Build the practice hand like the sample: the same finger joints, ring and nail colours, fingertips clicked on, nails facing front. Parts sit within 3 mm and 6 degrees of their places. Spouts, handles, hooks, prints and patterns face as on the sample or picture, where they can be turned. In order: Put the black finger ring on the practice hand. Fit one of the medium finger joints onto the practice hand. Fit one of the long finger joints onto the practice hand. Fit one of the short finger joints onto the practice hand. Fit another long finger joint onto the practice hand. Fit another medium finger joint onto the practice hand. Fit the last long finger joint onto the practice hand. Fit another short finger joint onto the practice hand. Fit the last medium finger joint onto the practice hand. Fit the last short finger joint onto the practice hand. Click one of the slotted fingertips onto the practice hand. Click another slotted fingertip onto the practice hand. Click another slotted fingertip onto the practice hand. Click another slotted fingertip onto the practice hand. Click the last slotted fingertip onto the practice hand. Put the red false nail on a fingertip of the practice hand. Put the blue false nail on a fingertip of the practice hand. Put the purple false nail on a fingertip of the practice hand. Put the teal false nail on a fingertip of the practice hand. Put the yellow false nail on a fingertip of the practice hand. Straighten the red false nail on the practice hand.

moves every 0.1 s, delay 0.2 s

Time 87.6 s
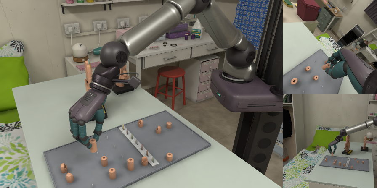C528 R468592376500600500434500425008t514534624i521561626m504552625r488551622l473554609e547510453

R504464575t502511497i500492497
R504466576500501499500
R504468577i499491497
R505470577500501500500
R505471578500501500500
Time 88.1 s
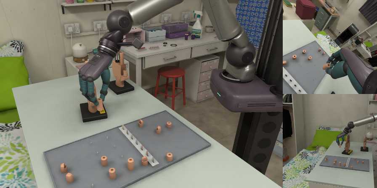C528 R469579402500600500433500426007t515535624i522562626m504552624r488551622l473553609e554499469

R505473578
R504474579500501499500
R504476579500501499500
R505477580500502499500
R505478580
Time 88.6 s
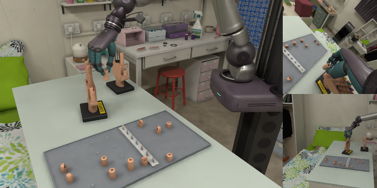C528 R471567437500600499432500427007t514535624i521562626m504552624r488551622l473553609e568491487

R505480580
R504481580500501500500
R504483581
R505484581500501500500
R505487582501501500500
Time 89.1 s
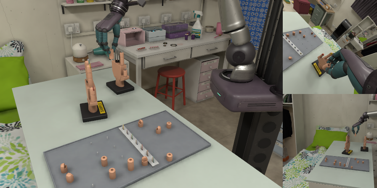C528 R473559469500600499430500428007t514535624i521562626m504552624r488551622l473553609e575490496

R505490582500502500500
R505494582
R505501576
R505508565
R504515547
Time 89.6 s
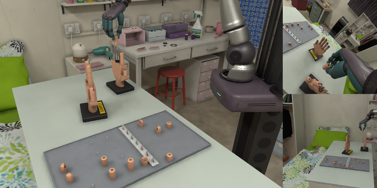C528 R474555499500600499429500430007t514535624i521562626m504552624r488551622l473553609e577491503

R503518528501501500500
R502516513
R501510504
hold
hold
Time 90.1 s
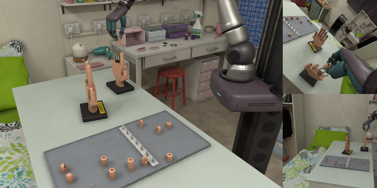C528 R475561514500600500428500430007t514535624i521562626m504552624r488551622l473553609e575494510

hold
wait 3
R501500499i500490497m500500501
hold
hold
hold
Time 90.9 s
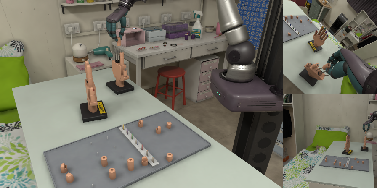C528 R475562514500600500428500430007t514535624i521562626m504552625r488551622l473553609e575494510

R501499499
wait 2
R502503500498499503500
R503507500496499505500
R504512501496500505500
R503515501
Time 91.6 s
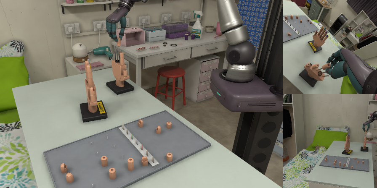C528 R475562514499600499429499430007t514535624i521562626m504552625r488551622l473553609e575494510

R502521500
R501526500
R501530500
R501530500t503509497i499489496m501499499
R501530499
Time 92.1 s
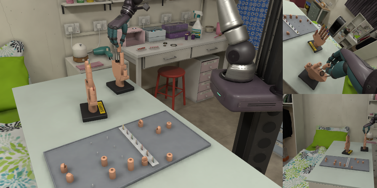C528 R475572514495600496429494430007t514535624i521562626m504552625r488551622l473553609e575495513

R502528499
R502523499
R502517499
R502510499
hold
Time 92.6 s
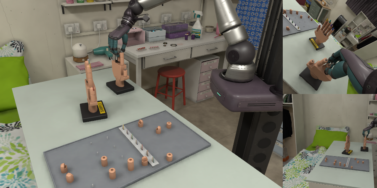C528 R475582514495600496428494430007t515534624i521561625m505551625r488551622l473553609e573497516

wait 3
Rt501505499i500495499m499500500
Rt501500500i500499500m500500501
Rt500498500i500502500m500502500r500502500l500502500
Rt500496500i500504500m500505500r500505500l500505500
Rt500492500i500508500m500515500r500512500l499513500
Rm500515499r500510499l500510500
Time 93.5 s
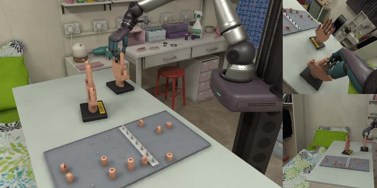C528 R475584514495600496428494430009t514533624i521562626m504552625r488551622l473553609e573498517

Rt501496500i500503499m500513499r500510500l500508500
Ri500498499m500504500r500507500l501506500
Ri500497500m500500501
R501498500m500498501l500503500
R501492500
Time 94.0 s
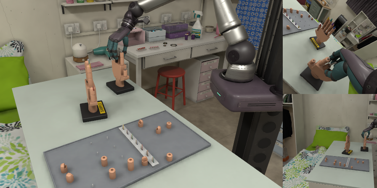C528 R476584514496600496429494430027t515526624i521568625m504569625r488566621l473567609e573498517

R501482500
R500466497
R500450491
R500442479500499500500
R501443463
